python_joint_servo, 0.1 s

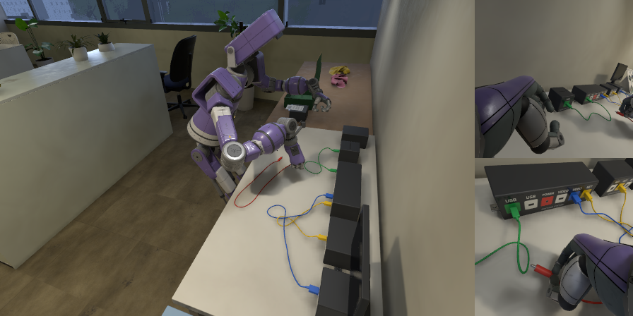R joints 67 53 -57 126 48 -96 116, 422 -164 51, -10 43 -90, 60 -69 -40, 0, tips 17 37 106, 19 52 108, 7 44 63, -10 43 56. L joints 30 57 -2 98 117 -58 -10, 465 244 142, -11 -79 -60, -94 29 -21, 9, tips 18 -30 106, 18 -64 108, 6 -44 74, -10 -40 66. Torso joints 446. Base. Camera 577 -1213 817, -33 75 -57, 93 37 -6
right.servo_j([1.175, 0.921, -0.995, 2.198, 0.836, -1.669, 2.025])
right.gripper.move(0.000)
right.move_thumb(0.017, 0.037, 0.106)
right.move_index(0.019, 0.052, 0.108)
right.move_middle(0.007, 0.044, 0.063)
right.move_ring(-0.010, 0.043, 0.056)
left.servo_j([0.516, 0.992, -0.042, 1.714, 2.040, -1.008, -0.178])
left.gripper.move(0.009)
left.move_thumb(0.018, -0.030, 0.106)
left.move_index(0.018, -0.064, 0.108)
left.move_middle(0.006, -0.044, 0.074)
left.move_ring(-0.010, -0.040, 0.066)
torso.move(0.446)
base.move(0.000, 0.000, 0.000)

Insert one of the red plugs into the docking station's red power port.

right.servo_j([1.191, 0.943, -0.946, 2.081, 0.960, -1.615, 2.047])
right.move_thumb(0.021, 0.056, 0.095)
right.move_index(0.023, 0.035, 0.095)
right.move_middle(0.007, 0.045, 0.063)
left.servo_j([0.517, 0.994, -0.041, 1.716, 2.041, -1.008, -0.175])
left.move_thumb(0.018, -0.029, 0.106)
left.move_index(0.018, -0.064, 0.107)
